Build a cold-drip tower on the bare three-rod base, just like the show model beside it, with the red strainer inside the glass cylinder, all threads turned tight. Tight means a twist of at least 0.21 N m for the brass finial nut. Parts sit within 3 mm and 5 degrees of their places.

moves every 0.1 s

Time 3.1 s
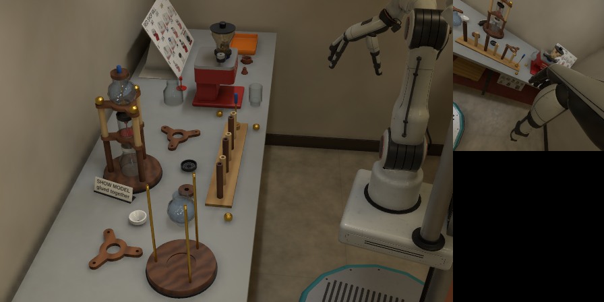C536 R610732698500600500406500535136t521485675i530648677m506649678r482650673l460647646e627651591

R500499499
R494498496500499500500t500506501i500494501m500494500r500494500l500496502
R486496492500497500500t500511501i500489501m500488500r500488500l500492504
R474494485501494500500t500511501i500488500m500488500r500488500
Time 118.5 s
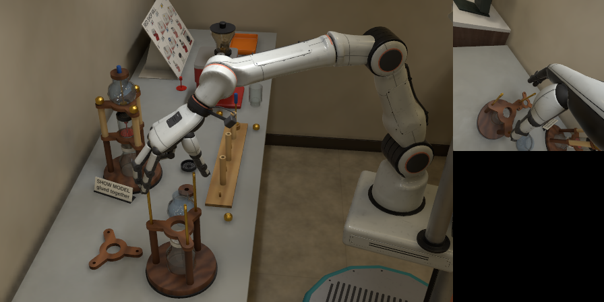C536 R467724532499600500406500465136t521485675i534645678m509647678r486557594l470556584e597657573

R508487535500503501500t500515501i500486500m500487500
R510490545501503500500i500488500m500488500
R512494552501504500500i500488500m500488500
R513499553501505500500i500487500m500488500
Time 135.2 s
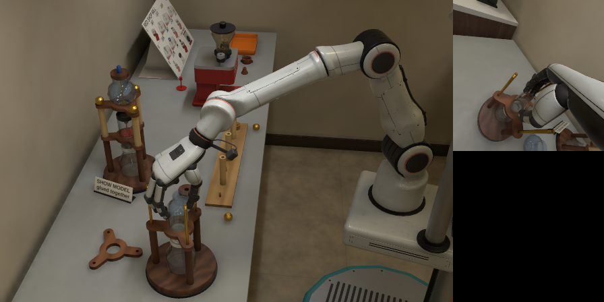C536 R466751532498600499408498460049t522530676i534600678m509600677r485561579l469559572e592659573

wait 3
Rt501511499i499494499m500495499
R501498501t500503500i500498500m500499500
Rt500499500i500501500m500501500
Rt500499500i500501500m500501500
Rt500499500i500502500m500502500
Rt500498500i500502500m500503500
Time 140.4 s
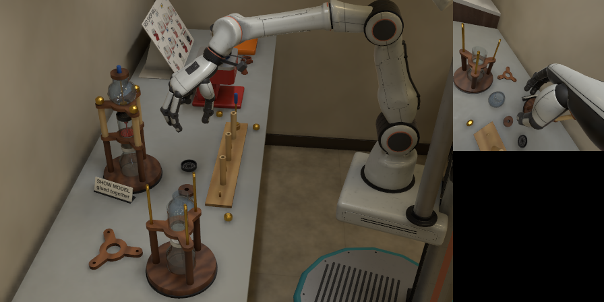C536 R472728605498600500408498460066t521523677i534610678m509610678r486557594l470555584e604654610

B522447499
B524444499
B525441499
B526439499
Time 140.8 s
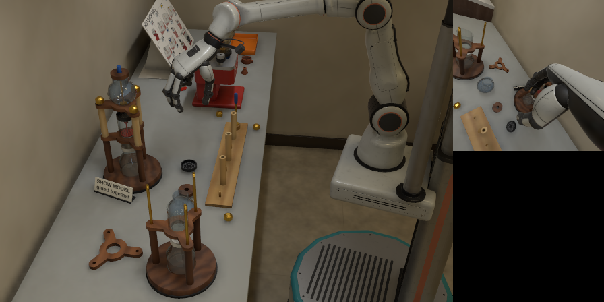C536 R471728632498600500408498460066t521523677i534610678m509610678r486557594l470555584e603654636

B527436499
B528434498
B529433498
B529433499
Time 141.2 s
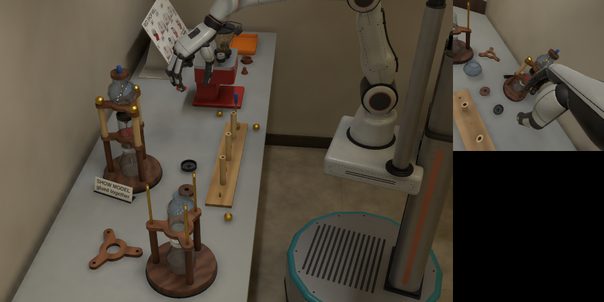C536 R470728664498600500408498461066t521523677i534610678m509610678r486557594l470555584e601654667

B529432499
B528433499
B528434499
B528436499
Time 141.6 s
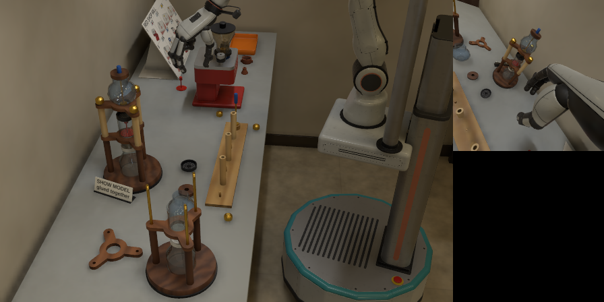C536 R469728696498600500408498461066t521523677i534610678m509610678r486557594l470555584e600654699

B527438498
B525440498
B524443499
B522447499
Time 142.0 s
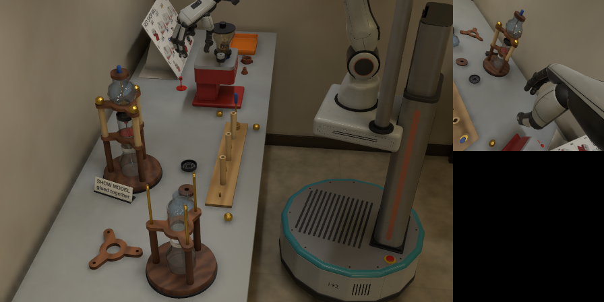C536 R468728725498600499408498461066t521523677i534610678m509610678r486557594l470555584e600654727

B521451499
B519455499
B517459499
B515464499
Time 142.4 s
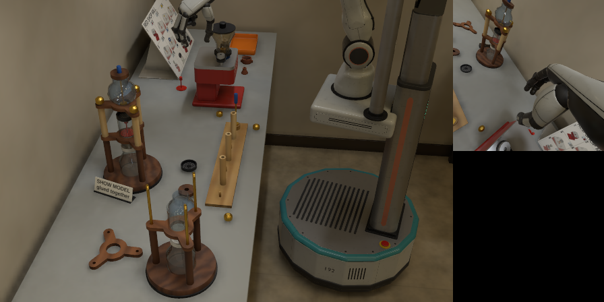C536 R468728746498600499408498462066t521523677i534610678m509610678r486557594l470555584e599654749

B513470500
B511476500
B508482500
B505488500
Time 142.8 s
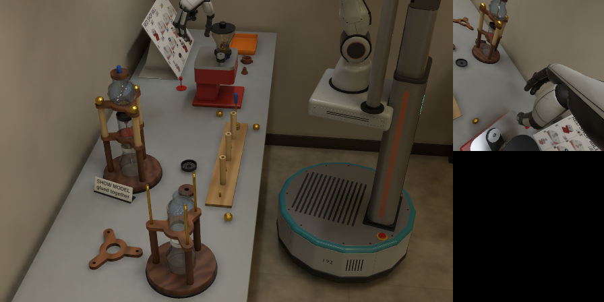C536 R467728757498600499408498462066t521523677i534610678m509610678r486557594l470555584e599654761

B503493500
hold
hold
hold
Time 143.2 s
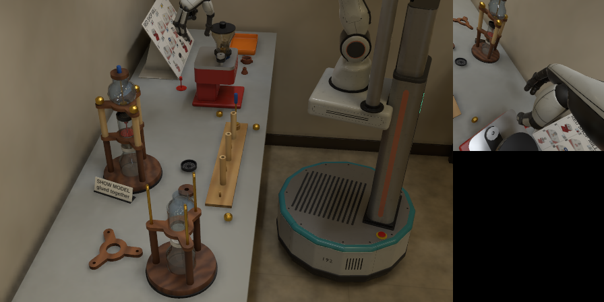C536 R467728758498600500408498462066t521523677i534610678m509610678r486557594l470555584e599654763

hold
hold
R494498506500499500500t500506500i499494500m500495500
R486499513501498500500t500511500i499488500m500489500
R477507521501495500500t500512500i500487500m500488500
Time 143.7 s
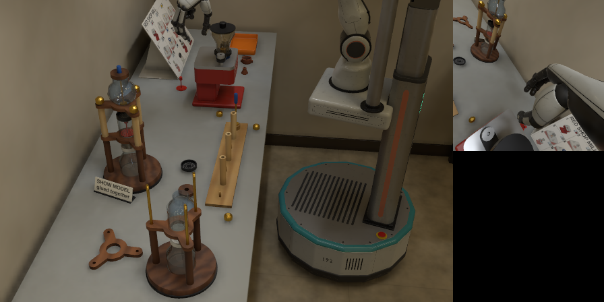C536 R464727760498600500408498460055t522528677i533604678m509605678r486557594l470555584e595655764

R473515527501492501500t500511500i500487500m500488500
R476525532500490500500t500510500i500494500m500494500
R481530533500490500500t500503500i500495500m500495500
R486535533499490500500t500503500m500496500
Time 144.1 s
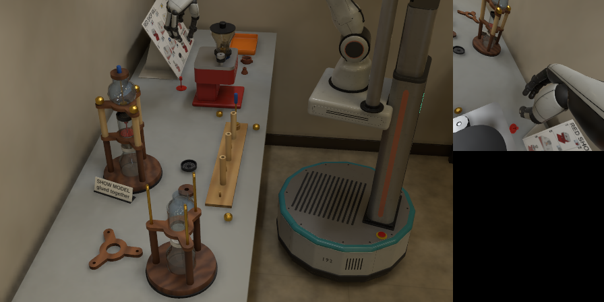C536 R454735771499600501414500449032t522540677i533592678m509594678r486557594l470555584e579662770

R490536532499491500500t500502499i500497499m500498499
R492539531499492500500t500508498i499496499m500497499r500500497l500501498
R493540529499493500500t500501500i500499500m500499500r500499500l500501500
R494542528500494500500t500504500i500498500m500498500r500500499l500500499
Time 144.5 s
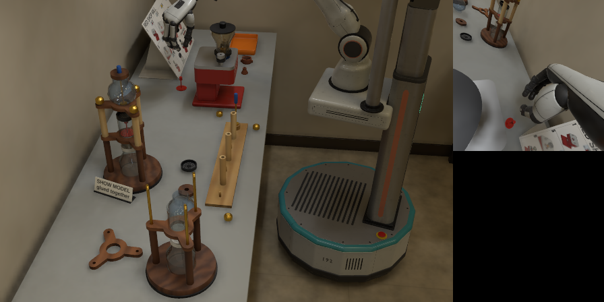C536 R448755786500600500423500437022t522545676i533588678m509590677r486557592l470556583e567673779

R494542525500495501500t500507498i500497499m500496499r500500496l500501497
R495545522500496501500t500498500i500502500m500501500r500500501l500500501
R497546519500497500500m500502501
R498545514500498500500
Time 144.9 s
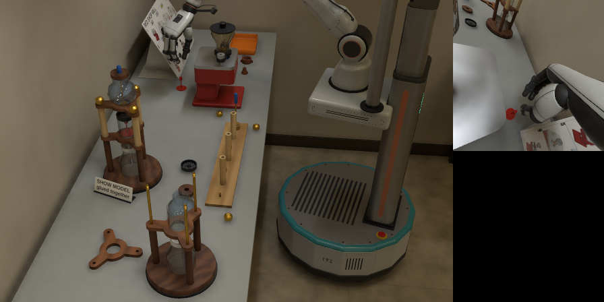C536 R445774796500600499427500432023t522545676i533589678m509589677r486557593l469556584e558683786

R498542509t500498501
R499533505501499501500
R501522502
R501510500
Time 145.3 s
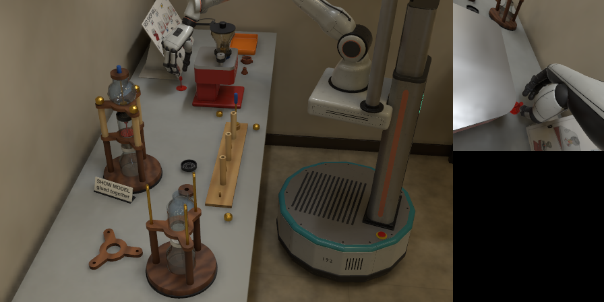C536 R444789798500600500428500430026t521543677i533590678m509590678r486557594l469556584e554690789

hold
R501498500
hold
R501500500
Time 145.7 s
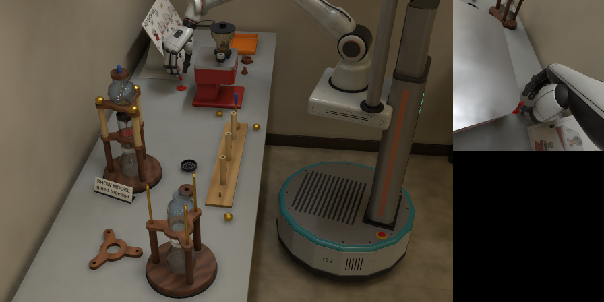C536 R444790798500600500428500430026t521543677i533590678m509590678r486557594l469556584e554690789

R501505500
R502510500
R502513500
R501511500
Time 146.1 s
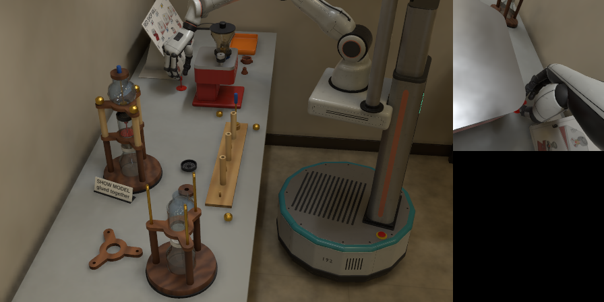C536 R445794798500600500428500430026t521543677i533590678m509590678r486557594l469556584e553692789

R501507500
hold
hold
Rt500503500i500498500m500497500
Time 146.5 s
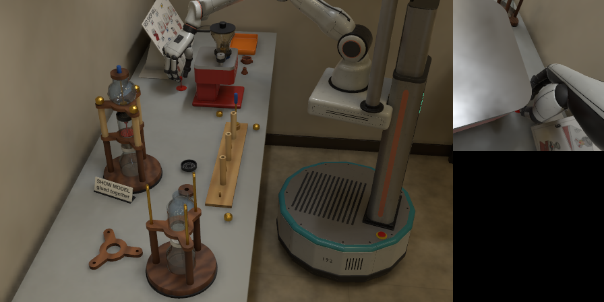C536 R445796798500600500428500430026t521543677i533590678m509590678r486557594l469556584e553692789

Rt500505500i500496500m500495500
Rt500505500i500496500m500495500
Rt500505500i500496500m500495500
Rt500504500i500496500m500495500
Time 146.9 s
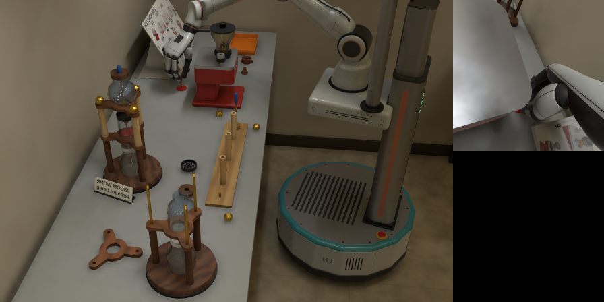C536 R445796798500600500428500430014t522549677i533585678m509583678r486557594l469556584e553692789

Rt500504500i500495500m500495500
Rt500504500i500495500m500495500
Rt500505500i500495500m500495500
Rt499500500i500495500m500499500
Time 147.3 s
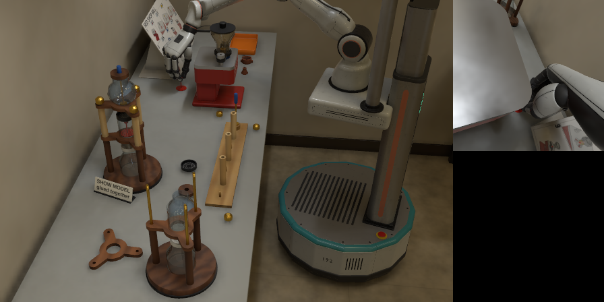C536 R445796798500600500428500430006t522552677i534579678m509579679r486557594l469556584e553692789

Ri500495500
Rt500504499i500499500m500497499
Rt501510498i499499499m500495498r500501498l501500498
Rt501511497m499495498r500500496l501501496
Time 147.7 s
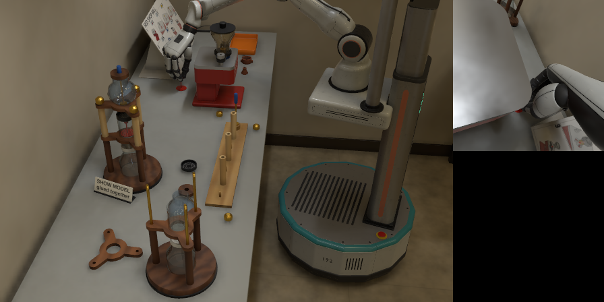C536 R445796798500600500428500430004t522553677i534578678m509579679r486557592l470556583e553692789

Ri499497498r500500496
Rt500508498m499495498r500500496l501501496
Rt500507498r500500496l501501497
Rr500501496l500501497
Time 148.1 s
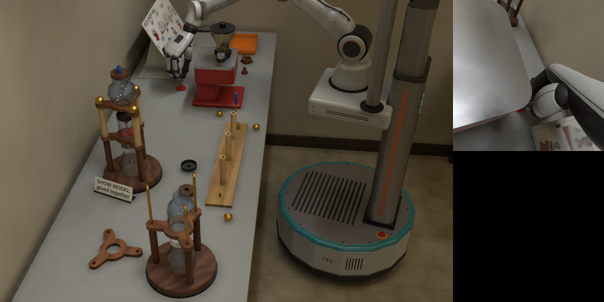C536 R445796798500600500428500430003t522554677i533578678m508578679r486557587l470558578e553692789

Rm500495498r500501496l500501497
hold
R501497500r500501496l500501497
R501489500
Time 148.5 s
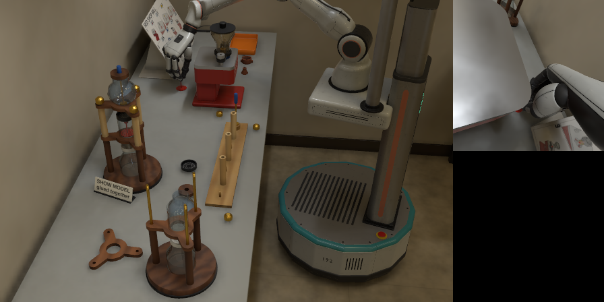C536 R445795798500600500428500430003t522554677i533578678m509578679r486558582l469559575e553692789

R501479500
R501466498t499507498r499502498l500500499
R501457495
R502451490500501500500
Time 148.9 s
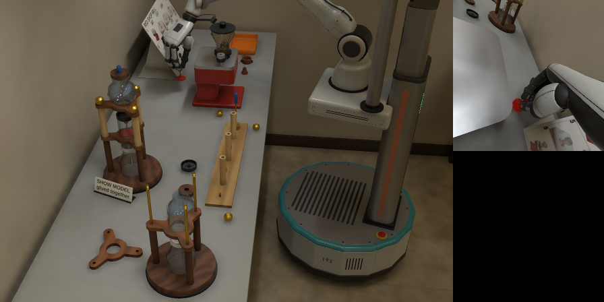C536 R445780797499600500428499431003t522554677i533578678m509578679r486560580l469559573e556687787

R502451485t499509497m500494497r500501499l501500499
R503452479500501500500t499510497i499496499
R504455474r500501499
R505457470500501499500
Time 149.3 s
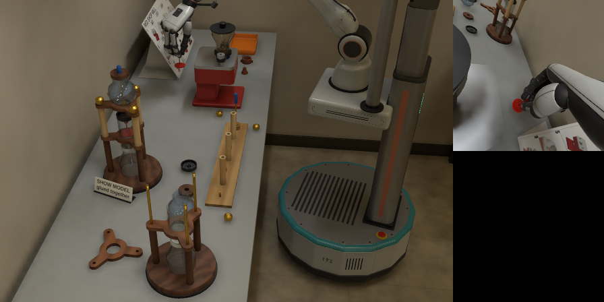C536 R446760787499600500427499432003t522554677i533577678m509578678r486561580l469559572e563677782

R506460468499501499500
R510463466499500499500
R514465465499499499500
R518466464
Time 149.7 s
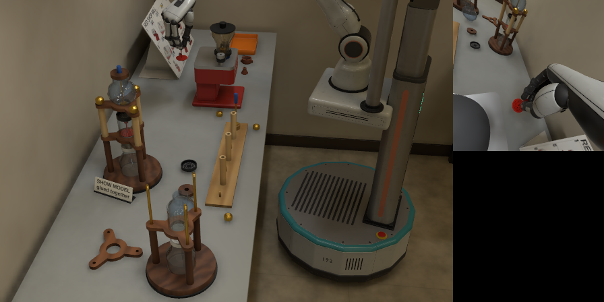C536 R451745772500600499427500432003t522554677i533577678m509578678r486561579l469559572e570669774

R522469464499499499500
R525472464
R527475464
R529477463500499500500
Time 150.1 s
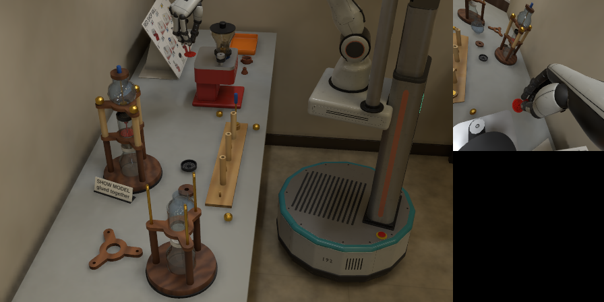C536 R462733756500600499427499432003t522554677i533577678m509578678r486561579l469559572e582660767

R530480463
R529482464
R527484466
R522487474500499500500
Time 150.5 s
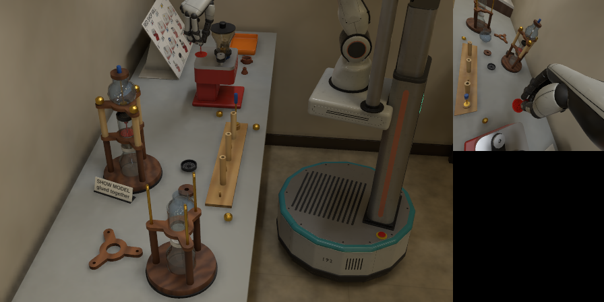C536 R474726741499600500427499431003t522554677i533577678m509578678r486561579l469559572e596654762

R515491482
R508495492
hold
R501499501t498509498
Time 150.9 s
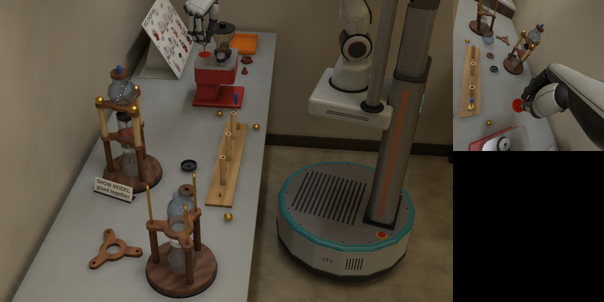C536 R476725738499600500428499431003t522554677i533577678m509578678r486561579l469559572e600653761

Rt498507498i500497499m500495498
hold
B499503500
B498508500
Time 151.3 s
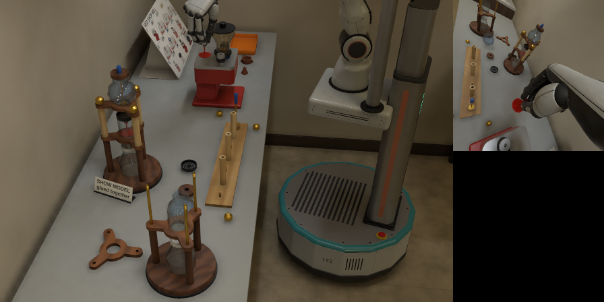C536 R476725737499600500428499431003t522554677i534577678m509578679r486561579l469559572e600653760

B496514500
B494521500
Rt499508497 B492527499
B491531499
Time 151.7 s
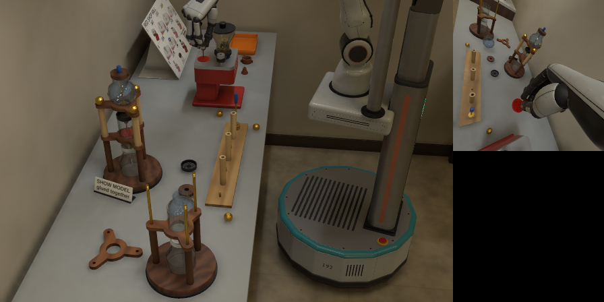C536 R475725727500600499428499431003t522554677i534577678m509578679r486561579l469559572e599653752

Ri499497499 B489536500
Rt499509497m500494497 B488542500
B487547499
B485551499
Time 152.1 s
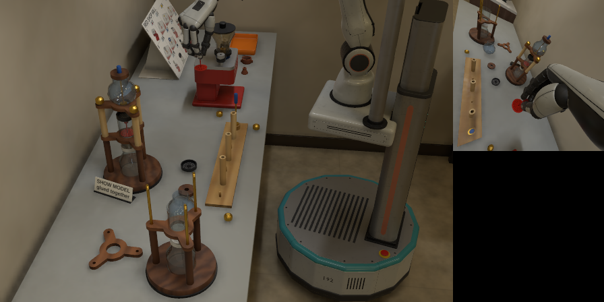C536 R474725711499600499428499431003t522554677i534577678m509578679r486561579l469559572e597653733

B484555500
B483559500
B482562499
Rt499510497 B481564499
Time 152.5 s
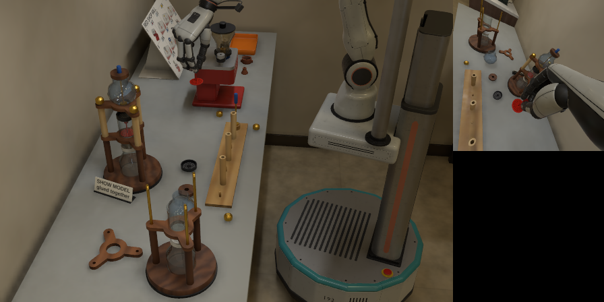C536 R471725681500600500428499431003t522554677i534577678m510578679r486561579l469559572e594653707

Ri499496499 B480567499
Rm499493497 B480568499
B480570499
B480570499
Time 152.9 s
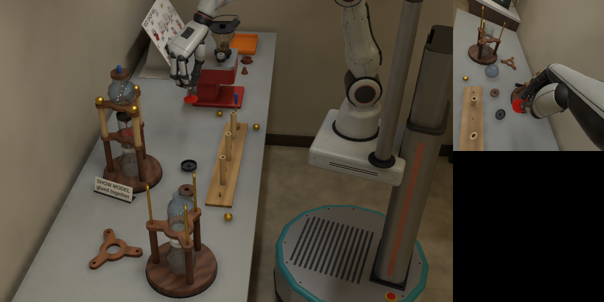C536 R468725651499600500428499431003t522554677i534577678m509578679r486561579l469559572e591653677

B479571499
B479571499
B480571500
B480569500
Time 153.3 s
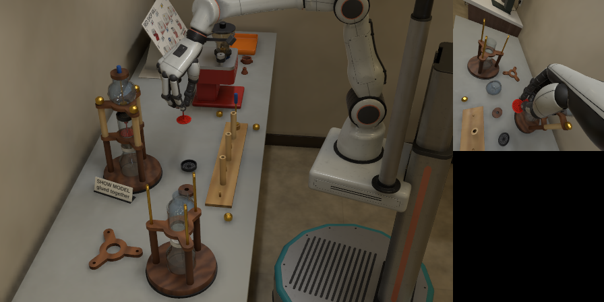C536 R464725619499600500427499431003t522554677i534577678m509578679r486561579l469559572e588653645

B480567499
B481565499
B482563499
B483559499
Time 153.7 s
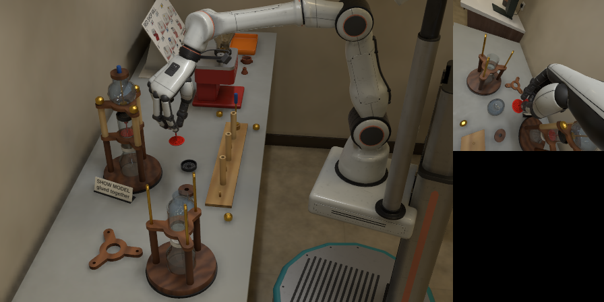C536 R462725594499600500427499431003t522554677i534577678m509578679r486561579l469559572e585653616

B484554499
B485550500
B487546500
B488543500
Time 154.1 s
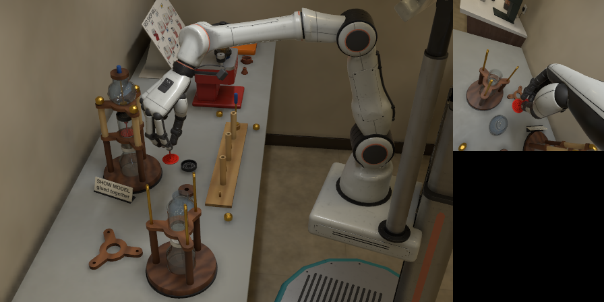C536 R459725569499600500427499432003t522554677i534577678m509578679r486561579l469559572e583653593

B489537499
B491532499
B493526500
B494520500
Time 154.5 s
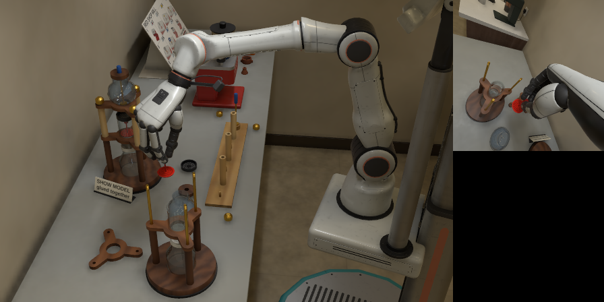C536 R457725555500600500427500432003t522554677i534577678m509578679r486561579l469559572e581653578

B495514500
B497509500
hold
hold
